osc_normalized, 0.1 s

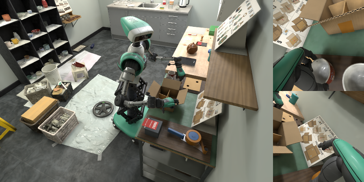R 420 -474 1088, 29 20 -94, 74 58 35, 96, tips 15 -12 123, 24 105 125, 6 106 125, -10 40 66, -21 39 60. L 506 88 905, 0 0 -100, -46 89 0, 43, tips 16 -9 125, 15 -90 126, 6 -44 67, -10 -40 59, -21 -39 54. Base. Camera 360 -1239 1930, -17 72 -67, 98 20 -4

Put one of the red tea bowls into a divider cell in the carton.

[0.000, 0.000, 0.000, 0.000, 0.000, 0.000, -1.00, 0.000, 0.000, 0.000, 0.000, 0.000, 0.000, 0.000, 0.000, 0.000, 0.000, 0.000, 0.000, 0.000, 0.000, 0.000, -0.004, 0.003, 0.071, 0.000, 0.000, 0.000, 0.40, 0.000, 0.000, 0.000, 0.000, 0.000, 0.000, 0.000, 0.000, 0.000, 0.000, 0.000, 0.000, 0.000, 0.000, 0.000, 0.000, 0.000, 0.000]
